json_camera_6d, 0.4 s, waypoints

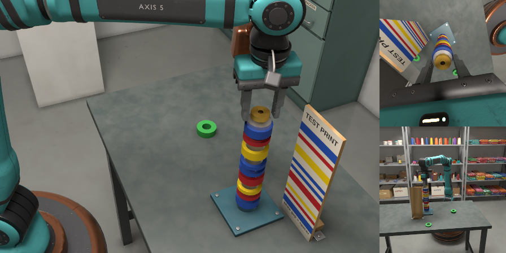R 137 -28 815, 0 75 66, -99 9 -11, 50. Camera 812, 1 -75 -66
{"arm": {"position": [0.137, -0.028, 0.815], "rotation": [0.143, 0.657, -0.740, -0.990, 0.092, -0.110], "gripper": 0.050}}

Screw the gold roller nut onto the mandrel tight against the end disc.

{"arm": {"position": [0.137, -0.027, 0.815], "rotation": [0.136, 0.658, -0.740, -0.991, 0.086, -0.106], "gripper": 0.004}}
